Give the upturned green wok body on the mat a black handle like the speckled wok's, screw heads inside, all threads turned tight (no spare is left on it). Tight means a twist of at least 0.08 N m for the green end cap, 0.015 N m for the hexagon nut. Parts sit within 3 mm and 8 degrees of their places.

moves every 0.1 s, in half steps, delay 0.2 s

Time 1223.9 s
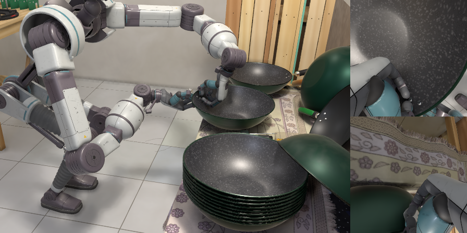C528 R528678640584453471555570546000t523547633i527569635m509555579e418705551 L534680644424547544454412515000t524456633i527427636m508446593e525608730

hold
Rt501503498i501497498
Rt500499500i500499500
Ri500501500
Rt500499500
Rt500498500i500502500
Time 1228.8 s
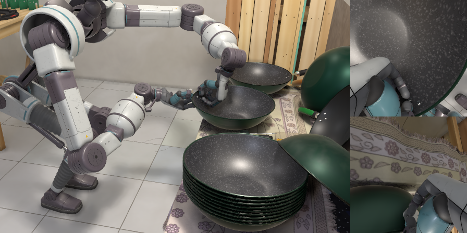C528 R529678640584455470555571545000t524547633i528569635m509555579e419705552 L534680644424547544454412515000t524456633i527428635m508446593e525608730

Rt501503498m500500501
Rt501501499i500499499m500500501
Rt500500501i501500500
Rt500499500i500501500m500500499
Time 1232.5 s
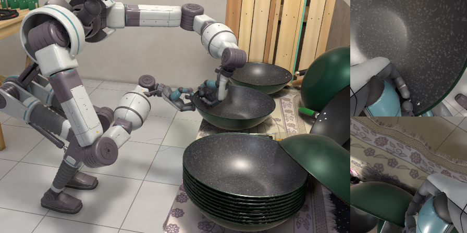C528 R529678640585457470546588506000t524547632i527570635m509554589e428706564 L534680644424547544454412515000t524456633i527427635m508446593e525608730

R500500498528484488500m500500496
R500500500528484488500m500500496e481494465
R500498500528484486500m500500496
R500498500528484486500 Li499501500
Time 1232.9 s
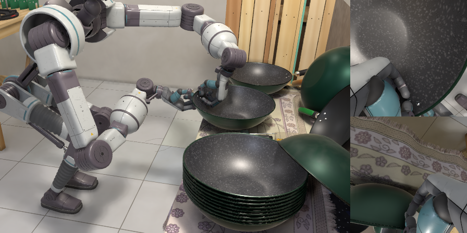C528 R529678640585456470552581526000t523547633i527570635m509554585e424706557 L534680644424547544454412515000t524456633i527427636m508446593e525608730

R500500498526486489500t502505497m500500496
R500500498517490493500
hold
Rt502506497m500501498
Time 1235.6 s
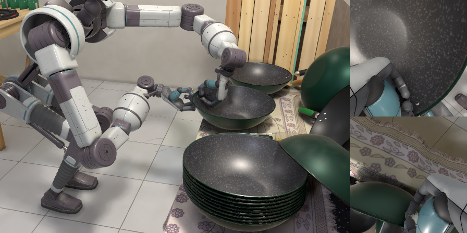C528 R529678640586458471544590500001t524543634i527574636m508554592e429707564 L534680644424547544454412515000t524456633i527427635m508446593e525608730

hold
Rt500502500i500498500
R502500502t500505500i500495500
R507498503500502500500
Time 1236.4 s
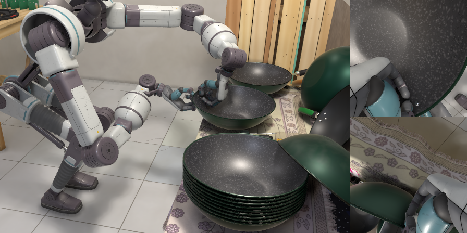C528 R529678641585458469544590498000t524548634i527571636m508554593e430707566 L534679644424547544454412515000t524456633i527427635m508446593e525608730

Rt501505496i501493496m500499496
Rt501506496
Ri501493497m501500496
Rm501500496
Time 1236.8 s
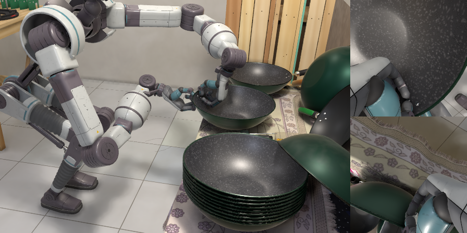C528 R529678641585458469544590498000t524547633i527570635m508553589e430707566 L534680644424547544454412515000t524456633i527427635m508446593e525608730

Rm500500496
Rm500500496
R500498500502498500500
R500498500511494496500m500500496e495496485
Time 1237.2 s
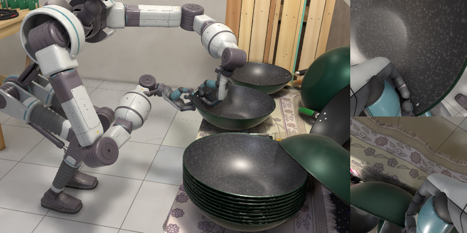C528 R529678641585458469544590498000t524547633i527570635m509553585e430707566 L534680644424547544454412515000t524456633i527427635m508446593e525608730

R500500500522490489500 Li499500500
R500500500526486489500m500501497
R500500500526484489500
R500498498526484489500
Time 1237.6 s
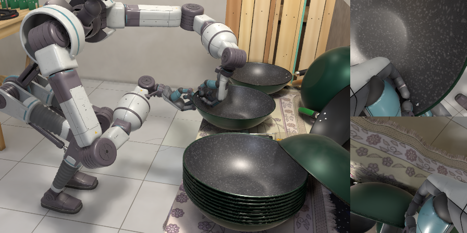C528 R529678641585457469549585516000t524547633i527570635m509554581e427707562 L534680644424547544454412515000t524456633i527427635m508446593e525608730

R500498498526486487500m500502498 Li500501500
R500498500526486487500e482494469 Li500501500
R500500500524486489500 Li500500501
R500500500515490493500 Li500499500
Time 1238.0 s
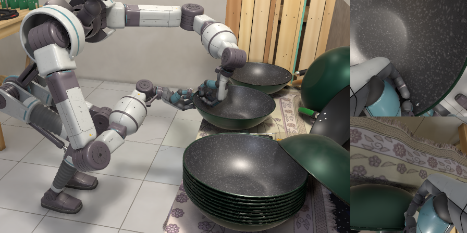C528 R529678641584455469554576535000t524547633i527570635m509556579e422706556 L534680644424547544454412515000t524456633i527428635m508446593e525608730

hold
hold
hold
Rt501505498i501495498
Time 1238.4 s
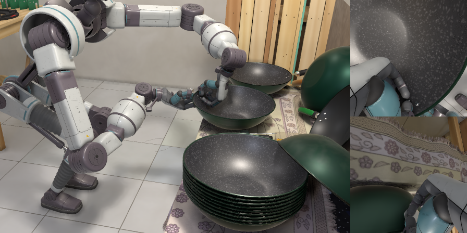C528 R529678641583454469555572542000t524547633i527570635m509556578e420705554 L534680644424547544454412515000t524456633i527427635m508446593e525608730

Rt500502499i500498499
Rt500499500i500501500
hold
Rt500498500i500501500
Rt500498500i500502500
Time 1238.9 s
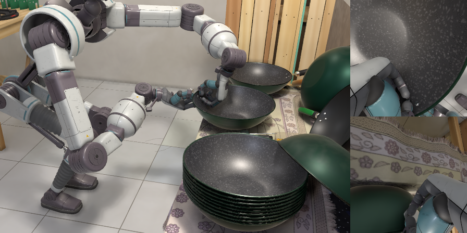C528 R529677641583454469555572542000t524546633i527571635m509556578e420705554 L534680644424547544454412515000t524456633i527427635m508446593e525608730

Rt500497500i499503500
Ri499504500
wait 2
R500500500498502500500
R498500500489506506500
R498500500480510510500i500499500
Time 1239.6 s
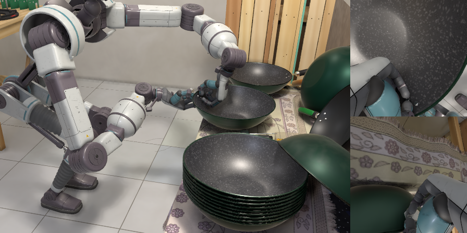C528 R529677641583454469555572541002t524543633i527575635m509556578e421705554 L534680644424547544454412515000t524456633i527427635m508446593e525608730

R498500502476514511500m500499506
R498502502474516511500m500498509
R500500500474514511500m500499510
R500498500474514513500m500499508e528500527
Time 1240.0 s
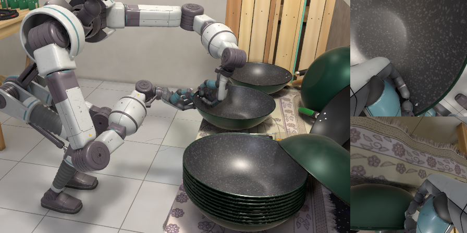C528 R529678641584456470552581526002t524543633i527574635m509555581e424706559 L534680644424547544454412515000t524456633i527427635m508446593e525608730

R500500500474516513500m500500506
R500500502476514511500m500500503
R500500500485508507500m500500502
hold
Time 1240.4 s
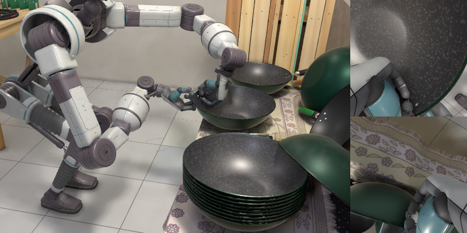C528 R529678641586458470544590501001t524543633i527574635m509554592e429706565 L534680644424547544454412515000t524456633i527427635m508446593e525608730

hold
hold
R504500501500502500500t500501500i500499500
R507498503t500505500i500495500
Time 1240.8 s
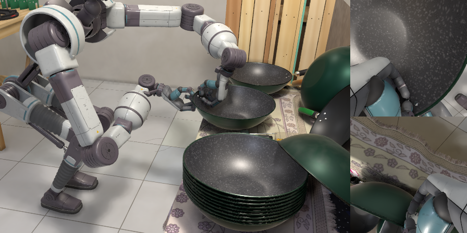C528 R529678641586458470543590499001t524543633i527574635m509554593e430707565 L534680644424547544454412515000t524456633i527427635m508446593e525608730

hold
Ri500496500
Rt500504500i500501500
Ri500501500
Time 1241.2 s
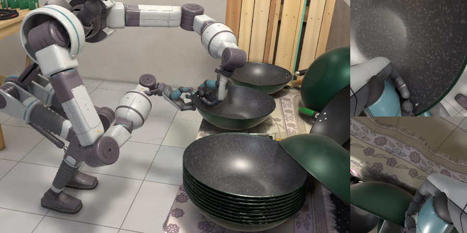C528 R529678641585458469543590498000t524547633i527571635m509554593e430707567 L534680644424547544454412515000t524456633i527427635m508446593e525608730

Rt500499500i500499500 Li500501500
Rt501500499i501496499m500500499
Rt501503497i501493497m500499496
hold
Rt500503498i500496498m500500496
Rt500502499i500497499m500500496
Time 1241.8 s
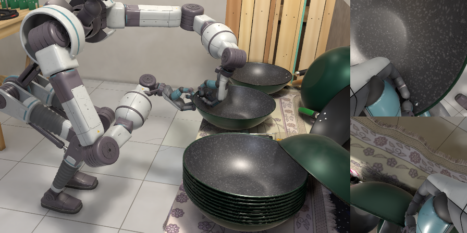C528 R530678641585458469543590498000t524548633i527570635m509554591e430707566 L534680644424547544454412515000t524456633i527428635m508446593e525608730

R500500500502500498500t501504498i501496498m500500496 Li500499501
R500500500511496494500t501503499m500500496
R500498500521490492500t500502499i500497499m500500496
R500498500526486489500
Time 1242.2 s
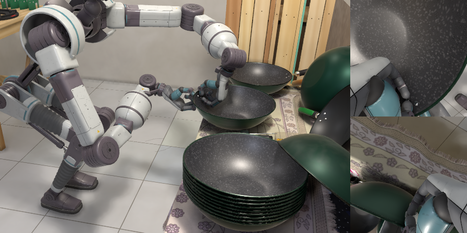C528 R530678641585458468545590500000t524547633i527570635m509554586e430707566 L534680644424547544454412515000t524456633i527428635m508446593e525608730

R500498500526484487500t500503499m500501497 Li499499500
R500500500526484487500t501504498i501496498
R500498500526486489500i501495498m500501498
R500498500526486489500t502505497i501494497m500501498e484492469
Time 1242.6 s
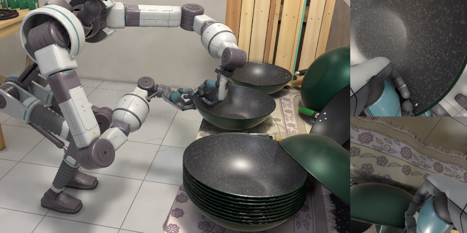C528 R530678641584456469551583521000t524548633i527571635m509554582e425707560 L534680644424547544454412515000t524456633i527427635m508446593e525608730

R498500500524486489500m500501498
R498500500515490493500
Ri501493497
Ri501494497
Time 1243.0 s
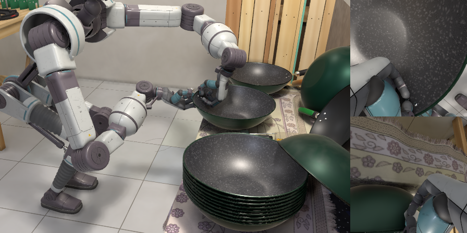C528 R530678641583455468555573541000t524548633i527570635m509556579e421706555 L534680644424547544454412515000t524456633i527427635m508446593e525608730

Rt501503498i501497498
Rt500502499i500498499 Li500501500
Rt500501500i500499500
Rt500499500i499500500
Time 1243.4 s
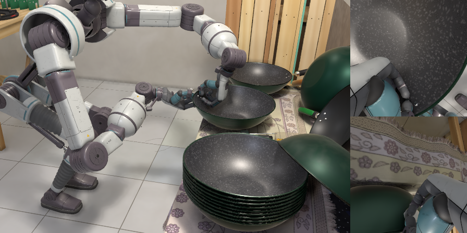C528 R529678641583455469555572542000t524547633i527570635m509556579e421706555 L534680644424547544454412515000t524456633i527427635m508446593e525608730

Ri500501500
Rt500498500
Rt500498500i500502500
Rt500497500i500504500
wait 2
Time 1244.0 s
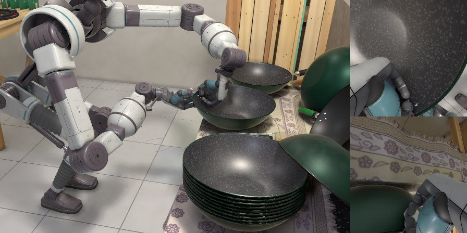C528 R529677641583455469555572542000t524545633i527572635m509556579e421706555 L534680644424547544454412515000t524456633i527427635m508446593e525608730

Ri499501500
R500500500498502500500
R500500500489506504500
R498500500480510510500i500499500
R498500500476514511500m500499506
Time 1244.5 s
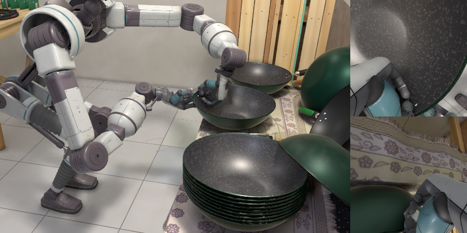C528 R529678641583455468555573540001t524543633i527575635m509556579e422706556 L534680644424547544454412515000t524456633i527427635m508446593e525608730

R500500500474514511500t500499500m500498509
R500500500474514513500m500498509
R500500500474516513500m500500507
R500500502474516511500m500501505e527502531
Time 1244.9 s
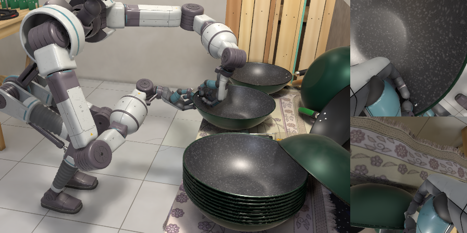C528 R529678641585457469550585517000t524543633i527574635m509554587e426707561 L534680644424547544454412515000t524456633i527427635m508446593e525608730

R500500500476514511500
R500500500485508507500
Rm500500501
hold
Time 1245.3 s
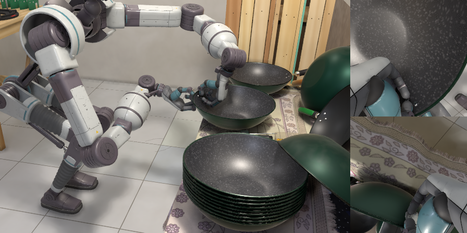C528 R529678641585458469544590499001t524543633i527574635m509555592e430707566 L534680644424547544454412515000t524456633i527427635m508446593e525608730

hold
hold
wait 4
R496504503504500499500t500498500i500502500 L511492496504500499500t501502500i500498500
R489508506505500497500 L523486491505502497500
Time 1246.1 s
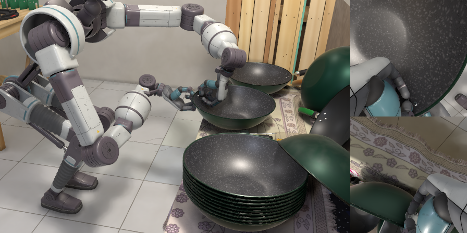C528 R529678641585458469544590498001t524543633i527574635m509554592e430707567 L534680644424547544454412515000t524456633i527427635m508446593e525608730

R464526505504502499500 L520486496509502494500
R442544497504506501500 L511490506515502493500t500501500e505476476
R442554473515512501500 L506490509516504491500e504468479
R453560446526518499500 L508490509516504491500e504464479
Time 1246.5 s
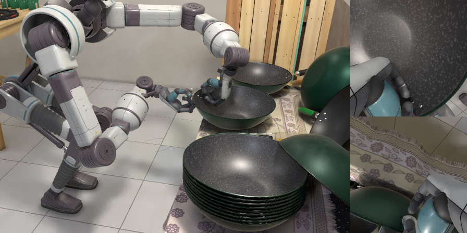C528 R522683642584459466544590501004t524541633i527576635m509554592e424709567 L538677644426547548451413509002t525458633i527426635m508446593e526604726

R460562433532520498500 L508492509515504491500e504464477
R463562428532520498500 L508494509515504493500e502466479
R465558427532520498500 L505494505e501478485
R465558429532522498500 L502500502504500497500
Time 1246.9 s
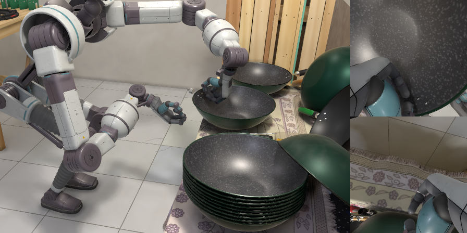C528 R511698625577468444547587515004t524541633i527576635m509554592e409712562 L540675647431545556446416500002t524458633i527426635m508446593e526597721

R468556431532522498500e442500475
R468556433532522496500e444496473
R468554431532520496500e442494473
R468552433532520496500e442494473
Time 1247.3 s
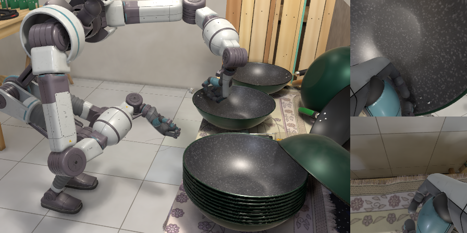C528 R503711610565482426553580527004t524541633i527576635m509554592e395712556 L540675647431545556445417499002t524458633i527426635m508446593e526596720

R468552433532520496500e444492475
R469552435532522496500e446490476
R469550437531522494500e448488476
R471550434529522494500
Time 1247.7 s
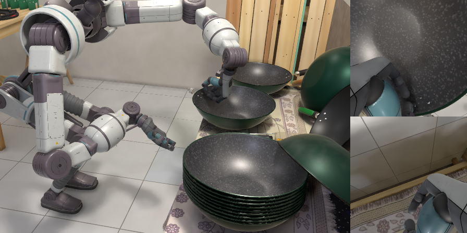C528 R497722596554496416560571535004t524541633i527576635m509554592e383710550 L540675647431545556445417500002t525458633i527426635m508446593e526596720

R471550434529520494500
R471548436531520494500
R471546436531522492500
R473546436529524492500
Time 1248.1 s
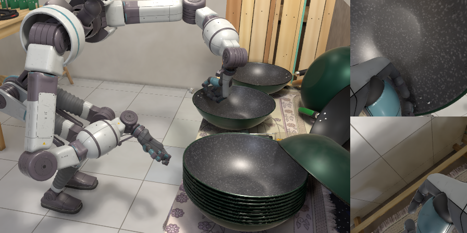C528 R489733582540514409570559540004t524541633i527576635m509554592e371707545 L540675647431545556445417500002t524458633i527426635m508446593e526596720

R473548438529522492500e458480476
R473546438529522492500e460476473
R473546436529522492500e458476476
R471544436529524490500e457474478
